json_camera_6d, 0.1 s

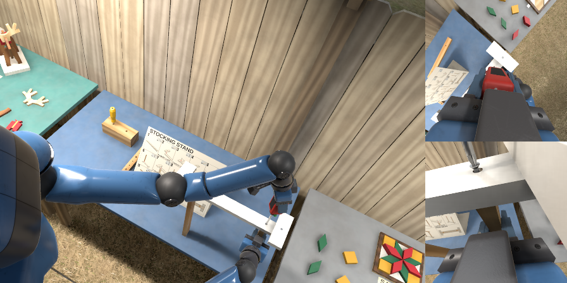R 183 354 1342, 35 -33 88, 88 44 -18, 23. L 222 197 1129, 15 60 78, 5 79 -62, 46. Base. Camera 1544, 15 -62 -77
{"right": {"position": [0.183, 0.354, 1.342], "rotation": [0.321, -0.837, -0.444, 0.881, 0.436, -0.184], "gripper": 0.023}, "left": {"position": [0.222, 0.197, 1.129], "rotation": [0.987, -0.133, -0.085, 0.053, 0.786, -0.616], "gripper": 0.046}, "base": [0.000, 0.000, 0.000]}

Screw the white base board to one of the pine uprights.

{"right": {"position": [0.184, 0.353, 1.342], "rotation": [0.321, -0.838, -0.441, 0.884, 0.432, -0.177], "gripper": 0.000}, "left": {"position": [0.221, 0.207, 1.142], "rotation": [0.989, -0.122, -0.084, 0.044, 0.785, -0.618], "gripper": 0.036}, "base": [0.000, 0.000, 0.000]}
